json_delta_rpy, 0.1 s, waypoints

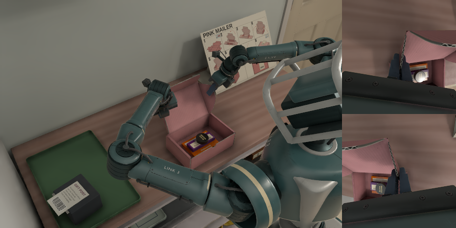R 543 -94 171, 34 26 -90, 26 -95 -18, 5. L 547 142 165, 35 -26 -90, -24 -95 18, 2. Base. Camera -244 635 1021, 61 -41 -68, -56 -83 0

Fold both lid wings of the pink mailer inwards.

{"right": {"position": {"x": -6.9, "y": 6.0, "z": -3.4}, "rotation": {"roll": -7.3, "pitch": -4.4, "yaw": -11.7}, "grip": 0.07}, "left": {"position": {"x": -11.4, "y": -11.1, "z": -1.3}, "rotation": {"roll": 6.4, "pitch": -4.9, "yaw": 10.7}, "grip": 0.00}, "base": {"forward": -0.1, "left": -0.1, "turn_left": 0.0}}
